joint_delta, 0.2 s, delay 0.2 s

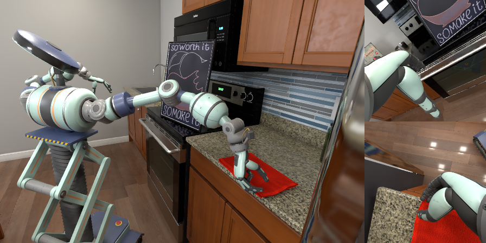R joints 149 64 76 56 49 47 -53, -41 -957 970, 14 -82 -55, -46 44 -77, 25, tips 15 28 125, 24 65 125, 7 71 126, -10 40 66. L joints 102 54 -70 127 -95 71 -141, 456 108 1116, 13 -11 -99, -76 63 -17, 96, tips 15 12 123, 21 -106 124, 4 -106 125, -13 -107 122. Torso joints 334. Camera -691 -866 1388, 90 29 -32, 32 -95 3

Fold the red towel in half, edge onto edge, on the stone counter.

R547363473706475417366497t500500500i500500500m500495499r500501500 L500501500500500500500500
